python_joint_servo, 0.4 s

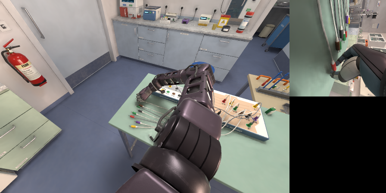R joints 13 85 -51 72 -13 56 5, 393 -447 864, 70 9 -71, -13 99 0, 8, tips 13 25 104, 13 54 105, 5 37 62, -8 34 55, -18 32 50. Torso joints 693. Base. Head -56 48. Camera 94 -70 1413, 37 -56 -74, -83 -55 0
arm.servo_j([0.225, 1.475, -0.887, 1.265, -0.230, 0.977, 0.092])
arm.gripper.move(0.008)
arm.move_thumb(0.013, 0.025, 0.104)
arm.move_index(0.013, 0.054, 0.105)
arm.move_middle(0.005, 0.037, 0.062)
arm.move_ring(-0.008, 0.034, 0.055)
arm.move_little(-0.018, 0.032, 0.050)
torso.move(0.693)
base.move(0.000, 0.000, 0.000)
head.move(-0.986, 0.830)

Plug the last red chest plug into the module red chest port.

arm.servo_j([0.219, 1.470, -0.889, 1.262, -0.225, 0.971, 0.085])
arm.gripper.move(0.002)
arm.move_thumb(0.012, 0.029, 0.104)
arm.move_index(0.013, 0.050, 0.105)
arm.move_little(-0.017, 0.032, 0.050)
